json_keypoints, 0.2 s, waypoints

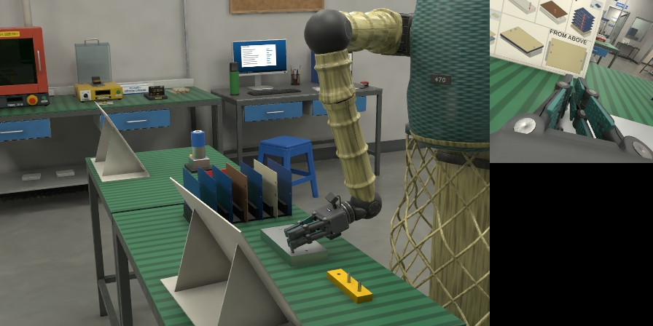R 661 -168 873, 88 -40 -26, -42 -91 -1, 7. Base. Camera 1854 771 1468, -71 -66 -25, -68 74 -2
{"arm": {"points": [555.8, -119.8, 904.2, 666.9, -155.4, 873.0, 655.6, -180.0, 872.8]}, "base": [0.0, 0.0, 0.000]}

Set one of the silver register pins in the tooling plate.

{"arm": {"points": [551.3, -117.9, 902.1, 660.7, -156.5, 869.8, 652.4, -174.7, 869.6]}, "base": [-0.1, 0.0, 0.000]}
